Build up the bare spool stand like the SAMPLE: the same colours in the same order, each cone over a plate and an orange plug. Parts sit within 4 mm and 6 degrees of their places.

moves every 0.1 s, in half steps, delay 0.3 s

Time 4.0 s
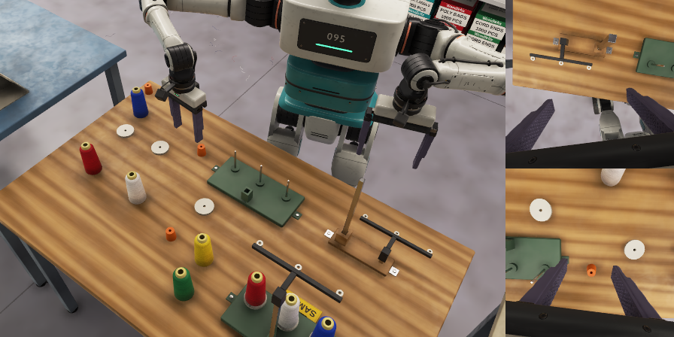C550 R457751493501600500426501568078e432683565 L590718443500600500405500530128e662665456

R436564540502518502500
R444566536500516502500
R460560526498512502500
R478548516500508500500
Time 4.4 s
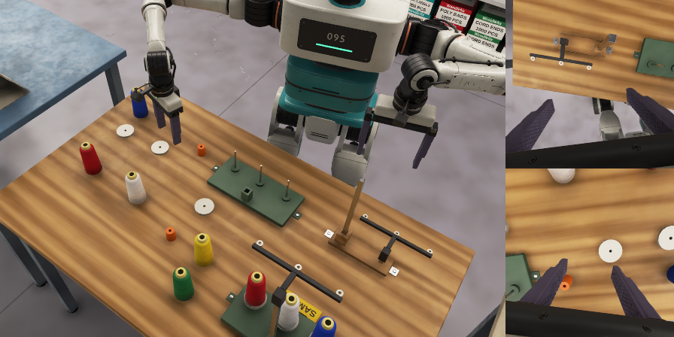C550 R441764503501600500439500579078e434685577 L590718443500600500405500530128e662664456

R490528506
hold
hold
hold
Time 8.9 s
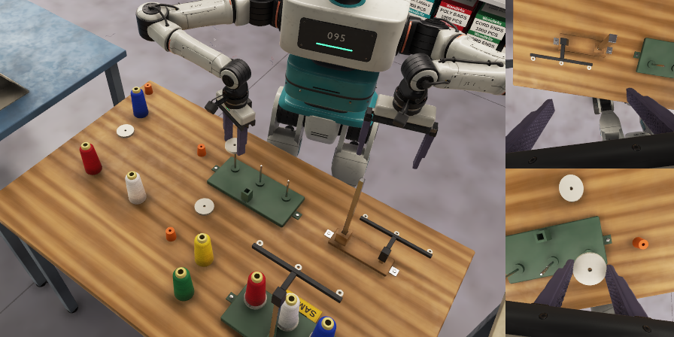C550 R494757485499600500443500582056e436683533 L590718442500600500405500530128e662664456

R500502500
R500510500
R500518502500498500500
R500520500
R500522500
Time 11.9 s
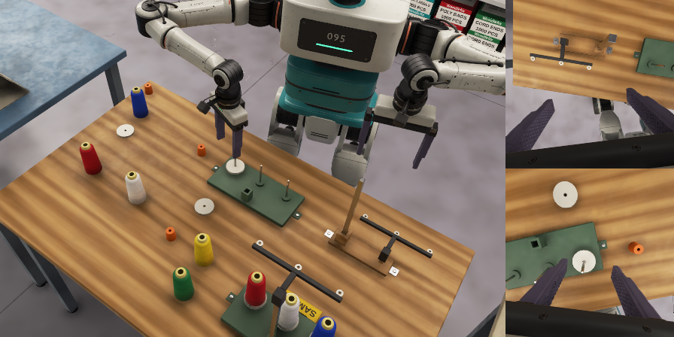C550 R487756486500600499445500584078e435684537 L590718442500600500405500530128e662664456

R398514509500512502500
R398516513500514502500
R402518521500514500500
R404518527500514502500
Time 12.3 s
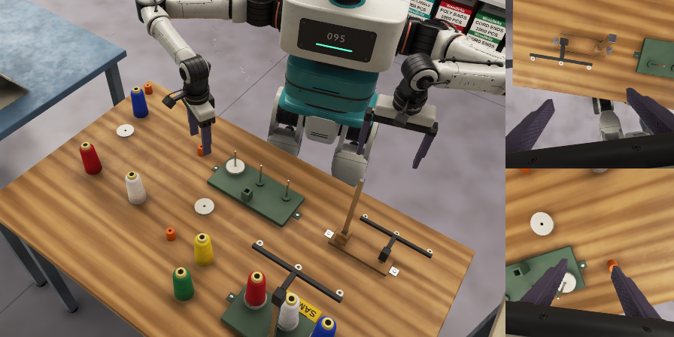C550 R465756487500600499453501588078e432684553 L590718443500600500405500530128e662664456

R406518535500516502500
R408518543500516502500
R412518551500514502500
R418518557500514500500
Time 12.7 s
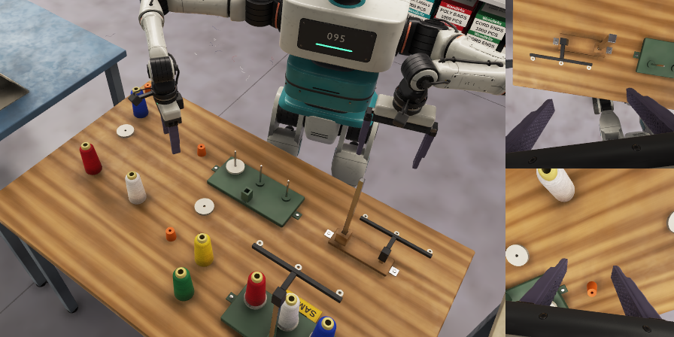C550 R443759492500600499462501593078e432685565 L590718443500600500405500530128e662664456

R422518563500514500500
R426518568500514502500
R430520572502514502500e516502544
R432524572502512500500e514506538 Le498504498
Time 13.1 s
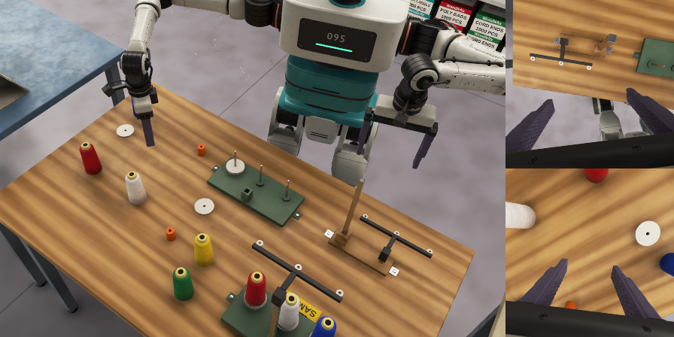C550 R424764503500600499473501596078e434685576 L590718443500600500405500530128e663664456

R434534568500510500500
R440540560500508502500
R458546548502506502500
R476540526500504502500
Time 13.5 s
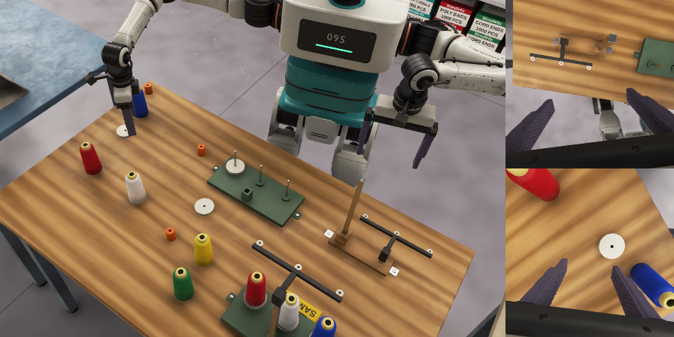C550 R408768519501600500483500598078e437685585 L590717442500600500405500530128e662665456

R490524510
R498508502500502500500
hold
hold
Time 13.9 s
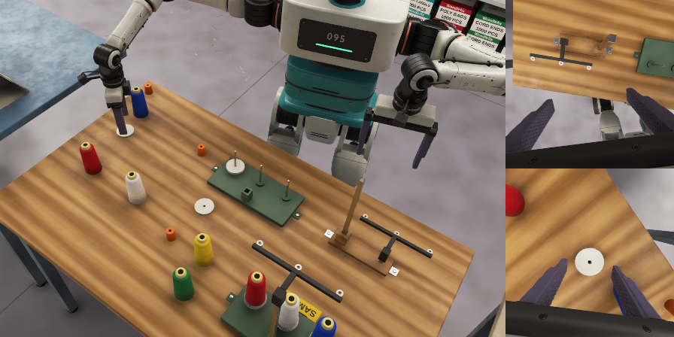C550 R400778527500600500487500599078e438685587 L590718443500600500405500530128e662665456

R500520498
R500538496
R500536496
R500526498
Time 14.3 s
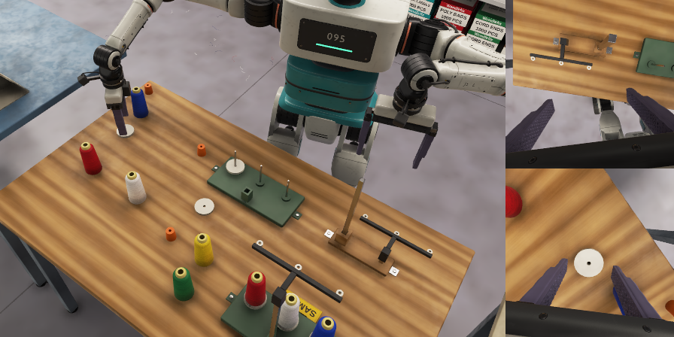C550 R400778527500600500487500599078e438685587 L590718443500600500405500530128e662665456

R500514500
hold
R500500500
R498500500500498500462
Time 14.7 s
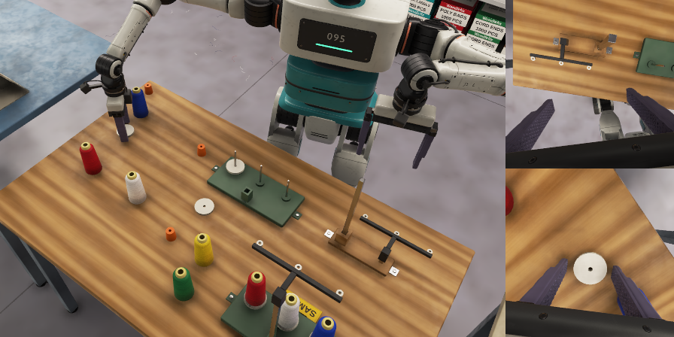C550 R400786527500600500487500599078e437685584 L590718443500600500405500530128e662665456

hold
R500500500
hold
hold
hold
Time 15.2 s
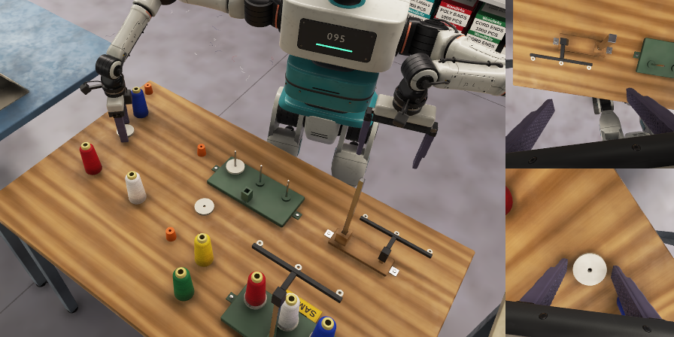C550 R400786527500600500487500599078e436685583 L590718443500600500405500530128e662665456

hold
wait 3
R506476498
R516454492
R540448480500498500500
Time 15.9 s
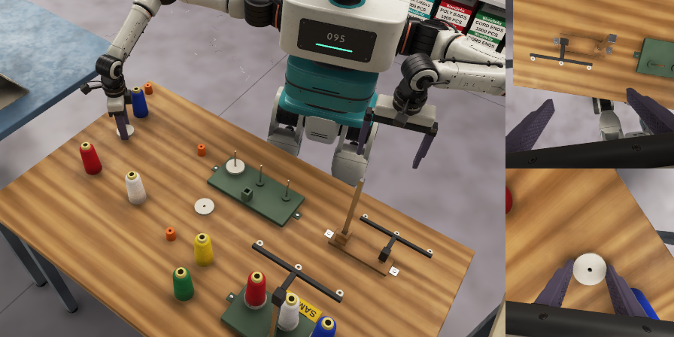C550 R400786527500600500487500599056e437685583 L590718443500600500405500530128e662665456

R564454468500496500500
R578460461502494500500
R586466457500492498500
R588474455500492498500
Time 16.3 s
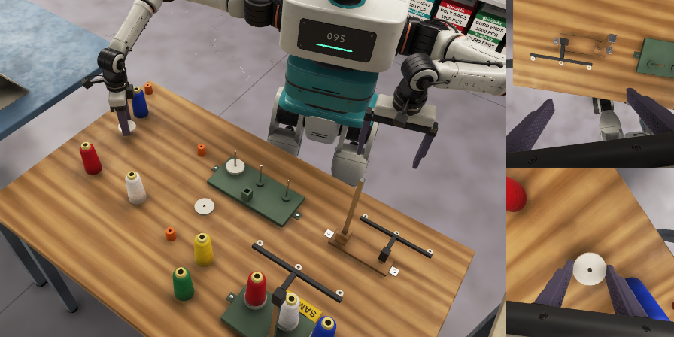C550 R405778525500600500486500599056e438684587 L590718443500600500405500530128e662665456

R590478455500492498500
R592478455500492498500
R590478455500492498500
R590478455500492498500
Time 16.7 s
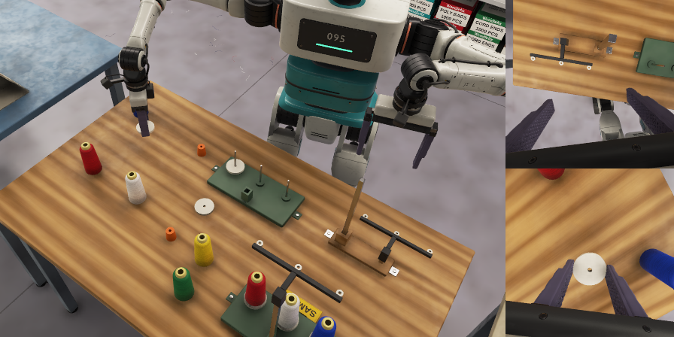C550 R423770516499600500481500598056e438684587 L590718443500600500405500530128e662665456

R590478455500490498500
R590478455500490498500
R590478455500490500500e486498430 Le500502500
R590478455500490500500
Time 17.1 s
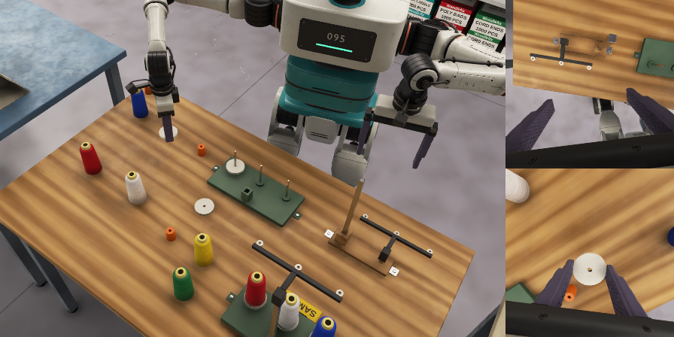C550 R443765506499600500475500597056e435685579 L590718443500600500405500530128e662665456

R590478453500490498500
R592480455500490498500
R590478455500492498500
R590478455500492498500
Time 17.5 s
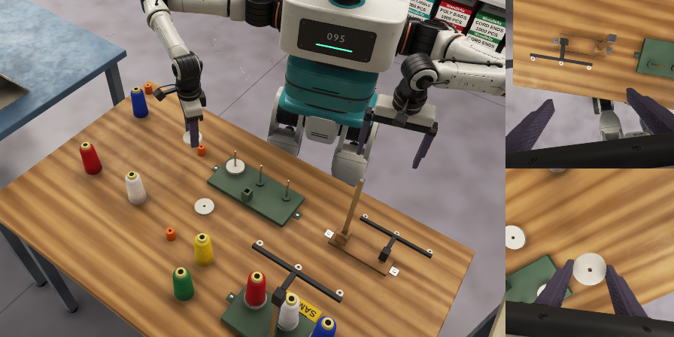C550 R463760496499600500468500595056e432684563 L590718443500600500405500530128e662665456

R590478455498492500500e521486400
R592480455498492500500 Le502496502
R590486455500492498500
R588494455500494498500
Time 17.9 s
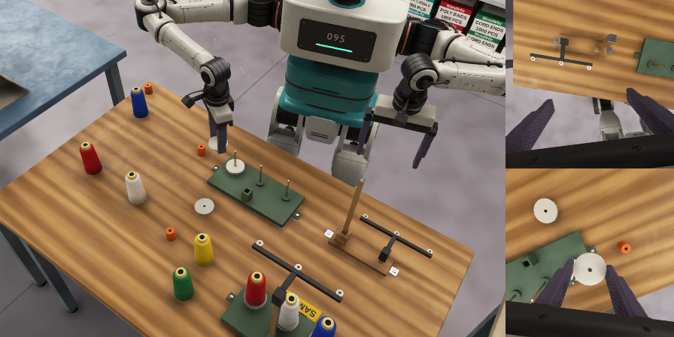C550 R484756486500600501461499592056e434684541 L590718443500600500405500530128e662665456

R582506459498494498500
R562520468
R538528480498498498500
R516520492
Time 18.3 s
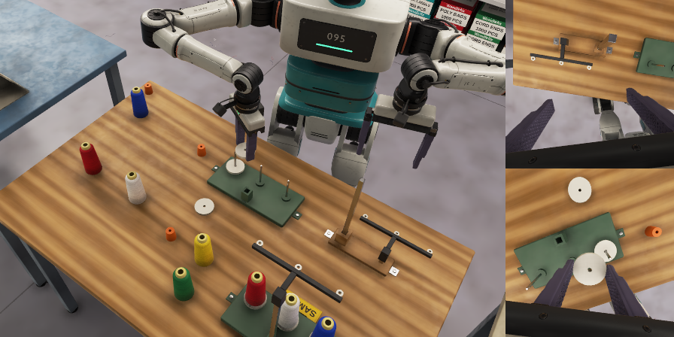C550 R504753476499600501456499590056e442681518 L590718443500600500405500530128e662665456

hold
R500500500
R500500500
R500502500
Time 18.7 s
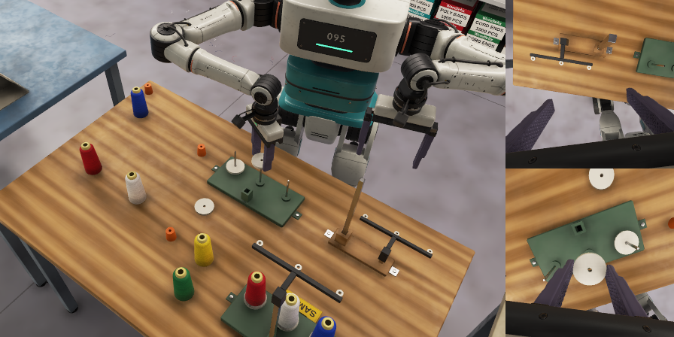C550 R513757472500600500454500589056e449683509 L590718442500600500405500530128e662665456

R500510500
R500518500
R500520500
R500522500
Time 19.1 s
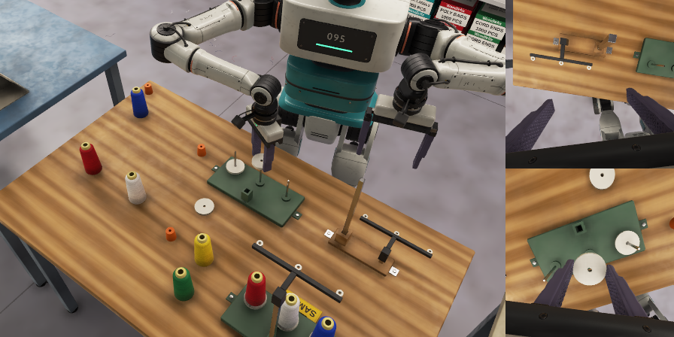C550 R513758471500600500454500589056e448684509 L590718443500600500405500530128e662665456

R500536500
R500552500
R500568500
R500574500500500500500
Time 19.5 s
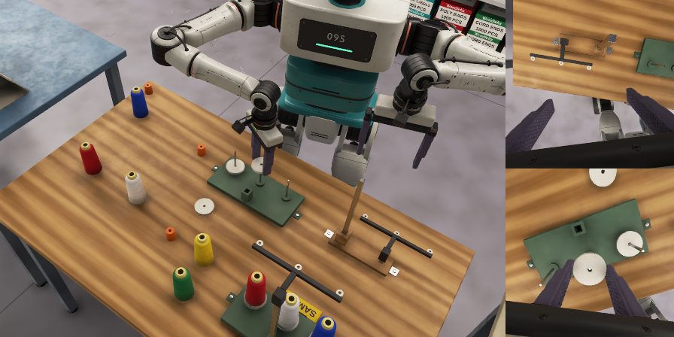C550 R513763471500600500454500589056e449686509 L590718443500600500405500530128e662665456

R500558500
R500532500
R500512500
hold
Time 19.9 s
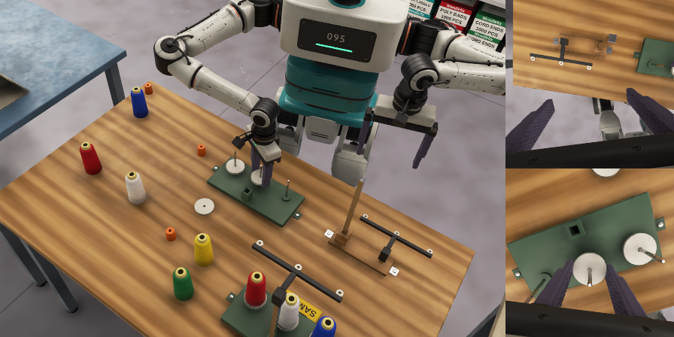C550 R513777472500600500454500589056e450693508 L590718442500600500405500530128e662665456

hold
R500502500500500500514
hold
hold
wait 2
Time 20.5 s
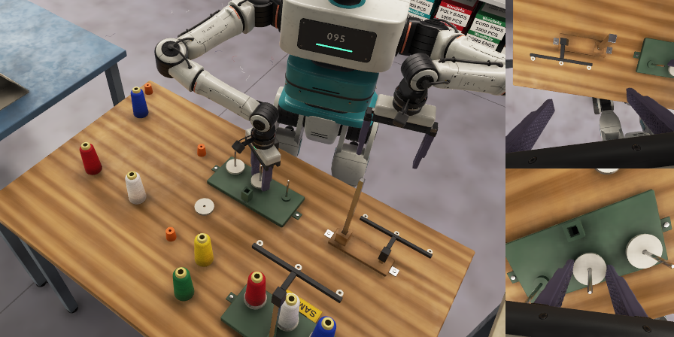C550 R513780471500600500454500589056e450695508 L590718443500600500405500530128e662665456

hold
R500494500
R500474500
R500452500
R498434500e496460500
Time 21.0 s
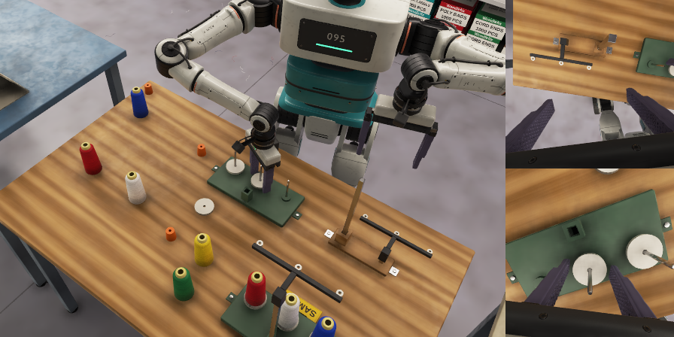C550 R513780471500600500454500589070e450695508 L590718443500600500405500530128e662665456

R494426498500500500508
R482442492
R464466484
R440486470
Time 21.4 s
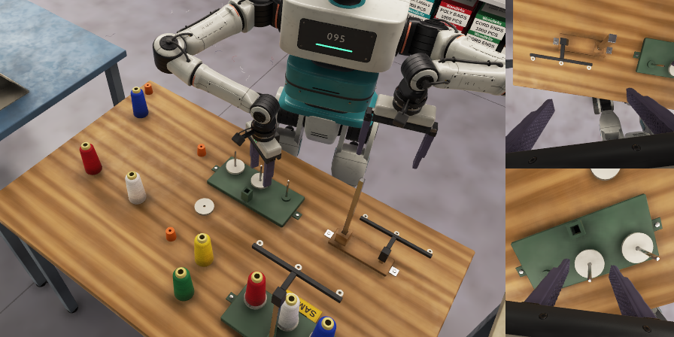C550 R513771471500600500454500589070e449690509 L590718443500600500405500530128e662665456

R424500462502498500500
R416512459
R414520459
R416526459498498502500
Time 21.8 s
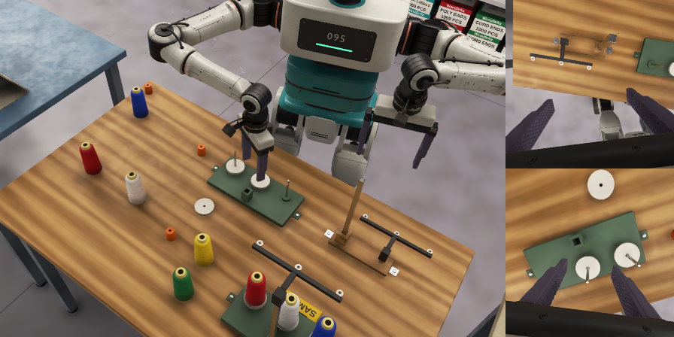C550 R505762468500600500454500589078e446685513 L590718443500600500405500530128e662665456

R418530461
R422538463
R432546468
R454548478
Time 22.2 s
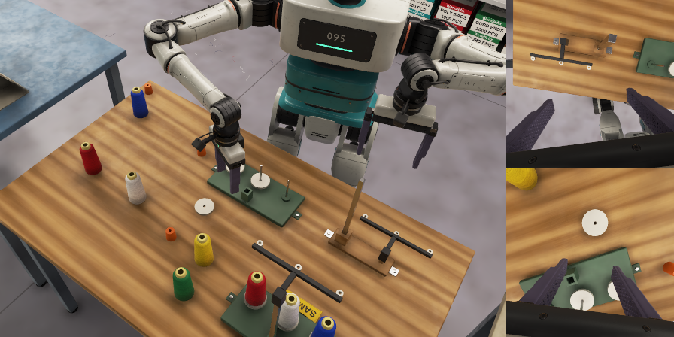C550 R487766458501600501453500588078e443687518 L590718443500600500405500530128e662665456

R476542488
R492524494
hold
R500500500
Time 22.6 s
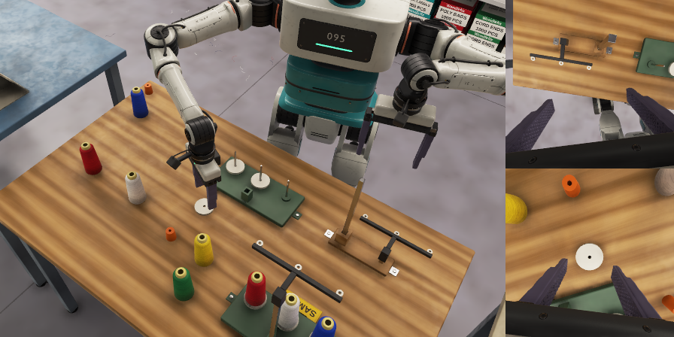C550 R473775451500600501453500588078e443691518 L590718442500600500405500530128e662665456

hold
R500502500
R502518498
R504534498500498500500
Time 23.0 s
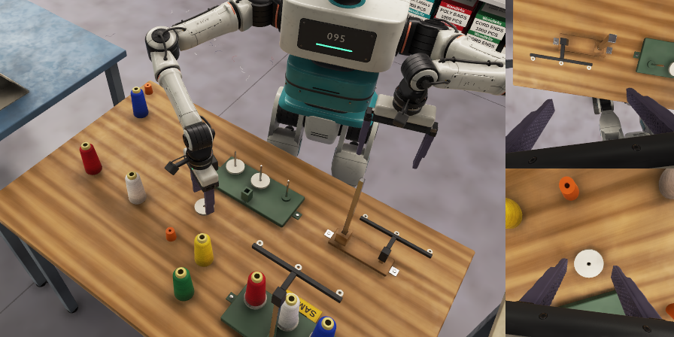C550 R472778451500600500453500588078e443692518 L590718443500600500405500530128e662665456

R502536498
R500528500
R500514500
hold
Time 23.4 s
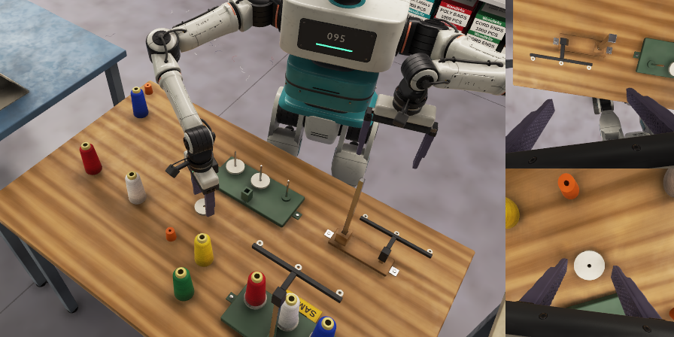C550 R472782451500600500452500588078e444694517 L590718443500600500405500530128e662665456

hold
R500500500500500500462
hold
hold
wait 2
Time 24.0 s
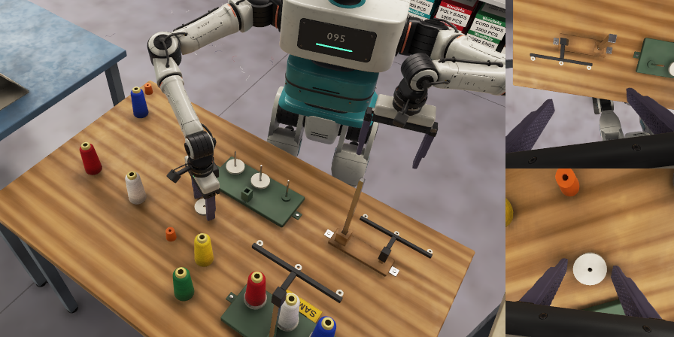C550 R472786450500600500452500588078e444696517 L590718443500600500405500530128e662665456

hold
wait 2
R504478502
R514454502e496476500
R536442504e498468496
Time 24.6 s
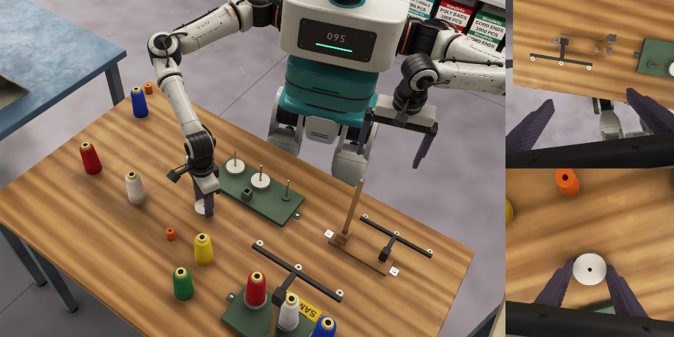C550 R472786450500600500452500588057e444696517 L590718443500600500405500530128e662665456

R558442506
R576444508
R584448509
R586454509
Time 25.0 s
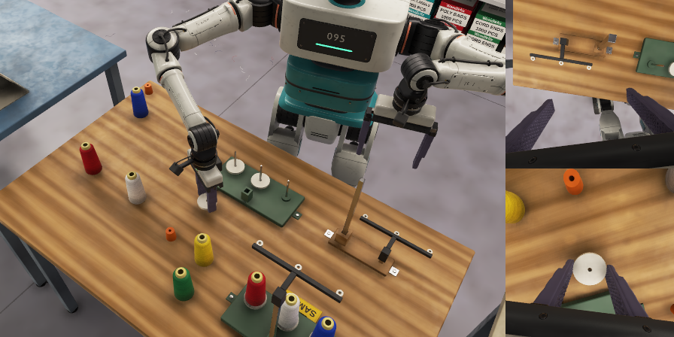C550 R476778451500600499452500588057e444692517 L590718443500600500405500530128e662665456

R588458511
R590460511500498500500
R590460511
R590462509
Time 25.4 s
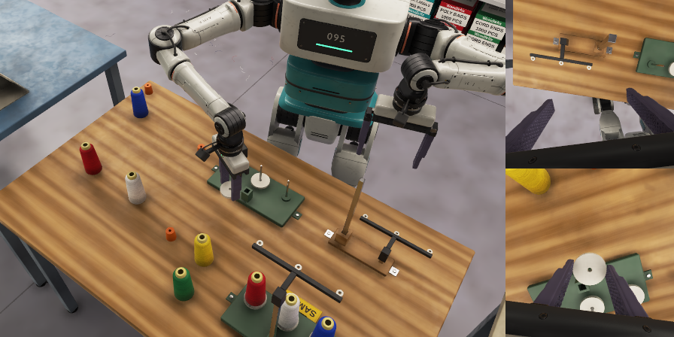C550 R493766453499600500452500588057e447687511 L590718443500600500405500530128e662665456

R590468511
R590476511500498498500
R584488509e548488460
R562506506
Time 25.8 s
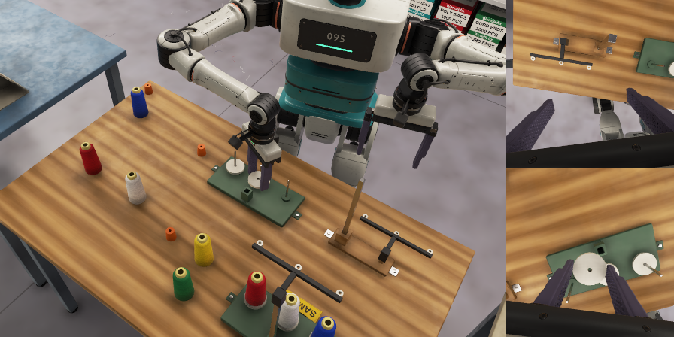C550 R513757456499600499451500587057e455684502 L590718443500600500405500530128e662665456

R538520504
R516518502
hold
R500500500
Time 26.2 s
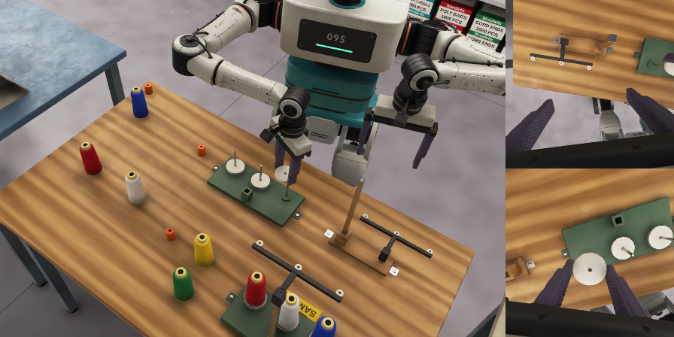C550 R531755458499600499450500587057e465682494 L590718443500600500405500530128e662665456

hold
R500502500
R500510500
R500518498
R500520498
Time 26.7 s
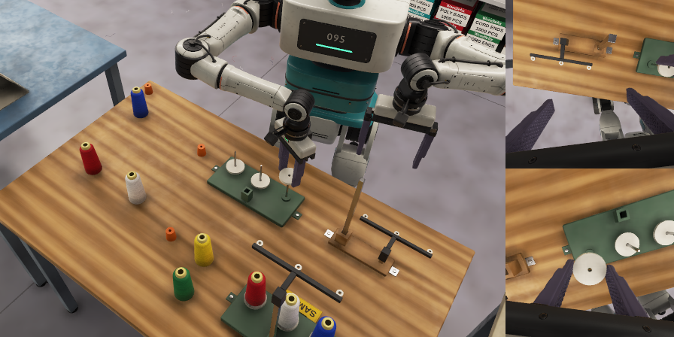C550 R533757458500600499450500587057e466683493 L590718443500600500405500530128e662665456

R500522500
R500536502
R500552500
R500568500
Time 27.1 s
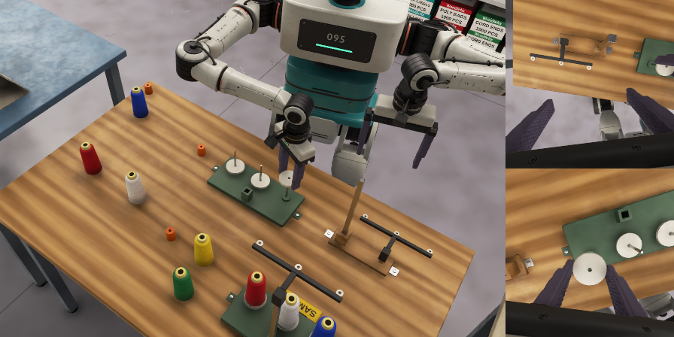C550 R533760458500600499450500587057e467685493 L590718443500600500405500530128e662665456

R500574500
R500558500500500500500
R500532500
R500514500
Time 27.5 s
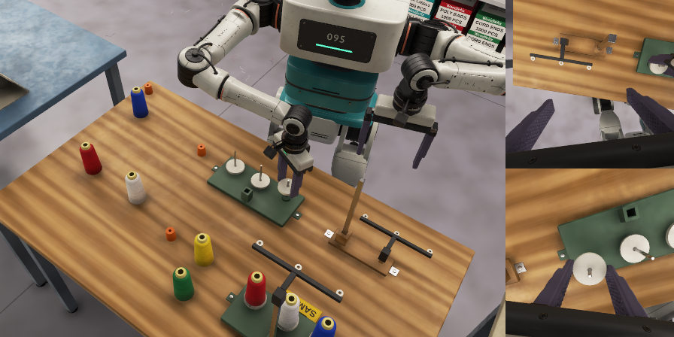C550 R533771458500600500451500587057e467691492 L590718443500600500405500530128e662665456

hold
hold
R500500500
hold
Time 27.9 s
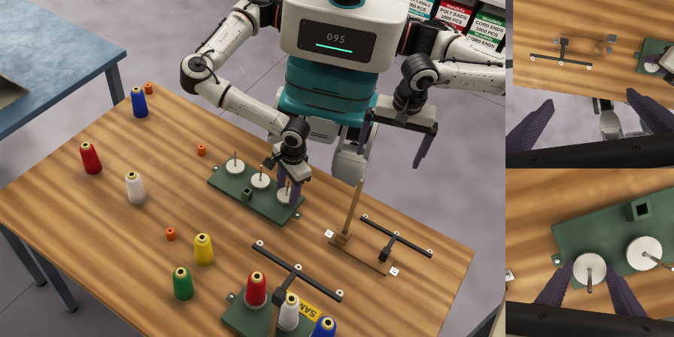C550 R533780458500600500450500587057e468695492 L590718443500600500405500530128e662665456

hold
hold
R500500500500500500513
hold
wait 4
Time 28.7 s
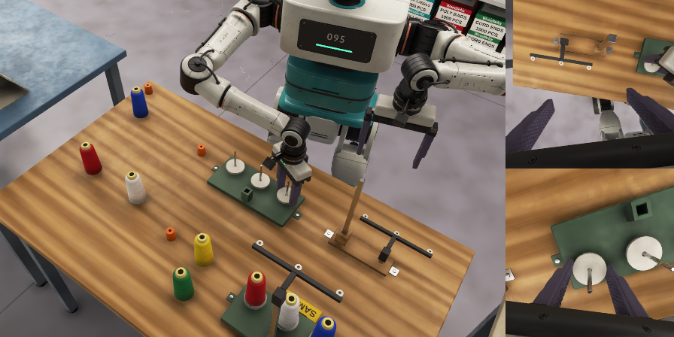C550 R533780458500600500450500587068e468695492 L590718443500600500405500530128e662665456

R500490500
R500466500
R500442500
R498428500
R488430494500500500480
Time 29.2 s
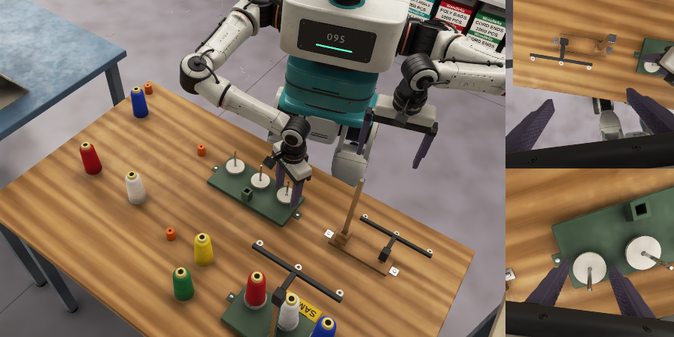C550 R533778458500600500450500587070e468695492 L590718442500600500405500530128e662665456

R464448486
R440468478502500500500
R420484469502502500500
R408494463
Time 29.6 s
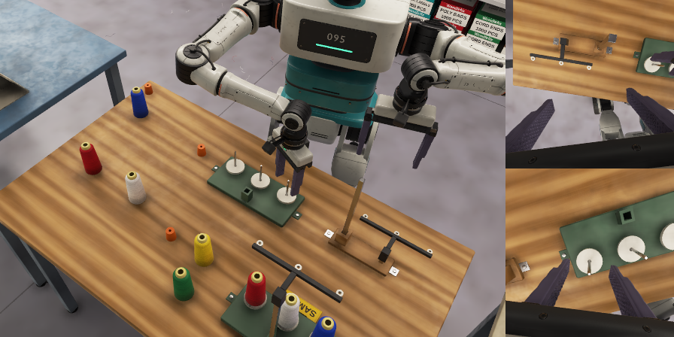C550 R531763457500600499450501587070e466688493 L590718443500600500405500530128e662665456

R404500463500502500500
R404504463
R404508463
R404508461500502502500
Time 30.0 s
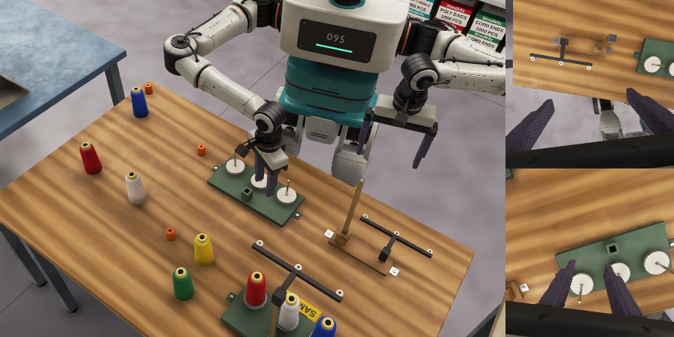C550 R513760450500600500451500587050e458685499 L590718443500600500405500530128e662665456

R404508461498504502500
R406508463
R406508463500502500500
R404510463500502500500
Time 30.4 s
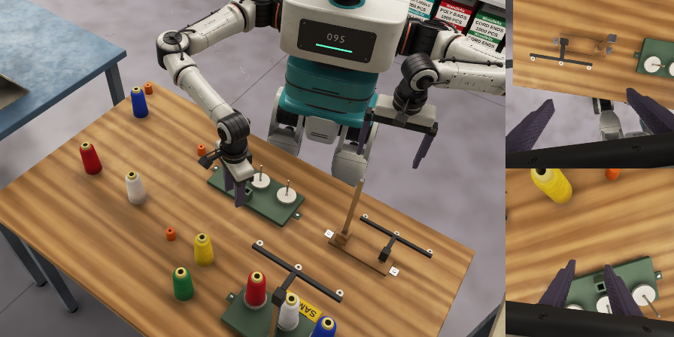C550 R492762441500600501452500588050e453686504 L590718443500600500405500530128e662665456

R406514463
R408518463498502502500
R412526463
R422536467
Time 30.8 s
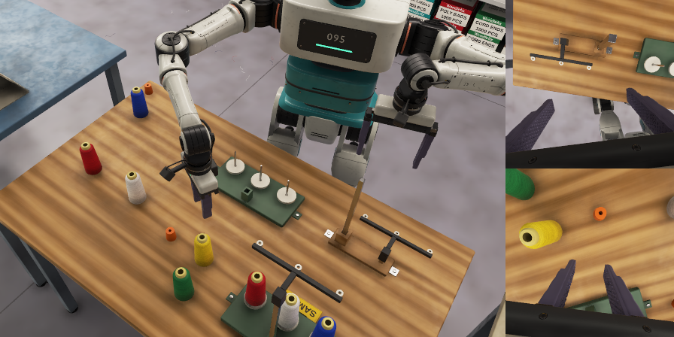C550 R470764433501600501454500589050e452688505 L590718442500600500405500530128e662665456

R448540478498502502500
R474536488
R490520494
R498506498500500502500
